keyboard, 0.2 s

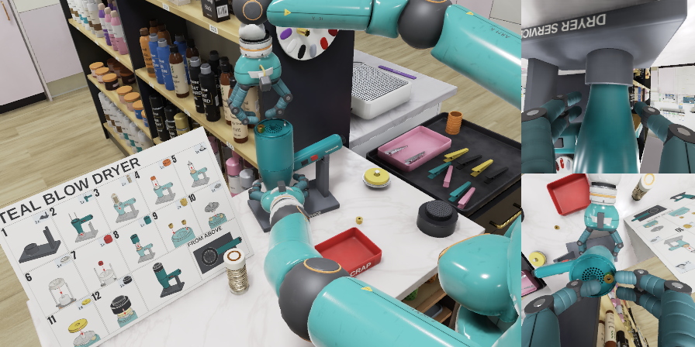R -34 467 801, -1 100 1, -97 -1 -25, 17, tips 0 -18 129, 12 16 130, -12 17 130. L -11 650 813, -9 34 94, -100 -1 -9, 74, tips 0 46 145, 12 -45 146, -12 -46 147. Base. Camera 735, -5 60 80, 100 8 0

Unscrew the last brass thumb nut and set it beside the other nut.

R> f12
